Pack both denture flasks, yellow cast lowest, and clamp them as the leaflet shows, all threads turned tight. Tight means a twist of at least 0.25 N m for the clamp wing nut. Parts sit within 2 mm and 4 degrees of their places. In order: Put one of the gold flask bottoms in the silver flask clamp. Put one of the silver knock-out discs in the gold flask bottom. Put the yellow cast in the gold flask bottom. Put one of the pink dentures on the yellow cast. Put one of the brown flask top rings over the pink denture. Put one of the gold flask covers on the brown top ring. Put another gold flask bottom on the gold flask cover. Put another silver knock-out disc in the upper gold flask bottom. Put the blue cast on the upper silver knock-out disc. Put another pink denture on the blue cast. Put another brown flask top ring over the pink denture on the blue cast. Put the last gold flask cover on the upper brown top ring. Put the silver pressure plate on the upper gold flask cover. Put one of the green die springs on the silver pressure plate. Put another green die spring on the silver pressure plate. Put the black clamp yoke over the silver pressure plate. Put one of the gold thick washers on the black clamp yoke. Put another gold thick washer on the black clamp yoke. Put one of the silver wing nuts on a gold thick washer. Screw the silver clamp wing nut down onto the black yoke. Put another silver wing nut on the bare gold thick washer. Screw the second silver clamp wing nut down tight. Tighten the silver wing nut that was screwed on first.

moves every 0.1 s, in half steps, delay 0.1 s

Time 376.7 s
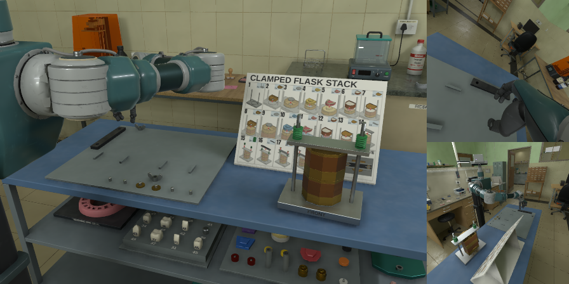C525 R418611547500600499414501551043t514518625i524576625m507575625r490540566l478539559e492554472

R409542557502472501500e381540559
R416548551502474501500e381536546
R443554533502482501500e408538527
R471554515
R494538504503498499500
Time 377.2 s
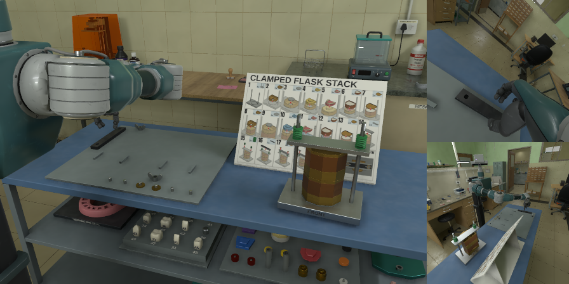C525 R399623560500600500405500532043t514518625i524576625m507575625r490540566l478539559e465563485

R498514499
R499500497
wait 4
R499498497
hold
hold
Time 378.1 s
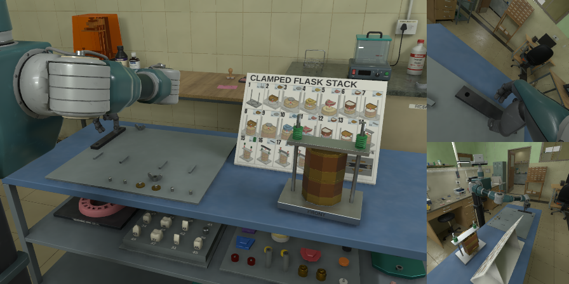C525 R399626560500600501405500531043t514518625i524576625m507575625r490540566l478539559e463566485

R499500497
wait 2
R497512496502500501500
R497526496501500503500
R497534496
R496530498
R496518498
